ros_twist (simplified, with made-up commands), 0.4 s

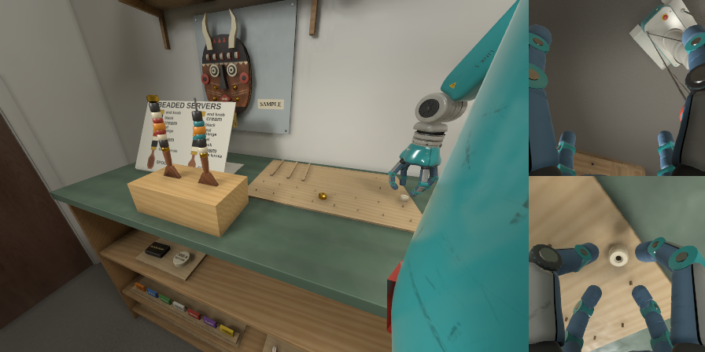R 119 -678 852, 0 1 -100, -47 88 1, 46, tips 0 -30 123, 30 0 123, 0 30 123, -30 0 123. L 454 161 1274, 0 0 -100, 0 -100 0, 126, tips 0 73 123, 73 0 123, 0 -73 123, -73 0 123. Base. Head -49 26. Camera 137 -69 1103, 59 -68 -44, -75 -66 0

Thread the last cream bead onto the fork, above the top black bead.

right_twist: {linear: {x: 0.001, y: 0.003, z: -0.063}, angular: {x: 0.00, y: 0.00, z: 0.00}}
right_gripper: {position: 0.035}
right_thumb: {thumb_x: 0.000, thumb_y: 0.011, thumb_z: 0.000}
right_index: {index_x: -0.013, index_y: 0.000, index_z: 0.000}
right_middle: {middle_x: 0.000, middle_y: -0.010, middle_z: 0.000}
right_ring: {ring_x: 0.013, ring_y: 0.000, ring_z: 0.000}
left_twist: {linear: {x: 0.000, y: 0.000, z: 0.000}, angular: {x: 0.00, y: 0.00, z: 0.00}}
left_gripper: {position: 0.126}
left_thumb: {thumb_x: 0.000, thumb_y: 0.000, thumb_z: 0.000}
left_index: {index_x: 0.000, index_y: 0.000, index_z: 0.000}
left_middle: {middle_x: 0.000, middle_y: 0.000, middle_z: 0.000}
left_ring: {ring_x: 0.000, ring_y: 0.000, ring_z: 0.000}
cmd_vel: {linear: {x: 0.000, y: 0.000}, angular: {z: 0.000}}
head: {pan: 0.00, tilt: 0.00}
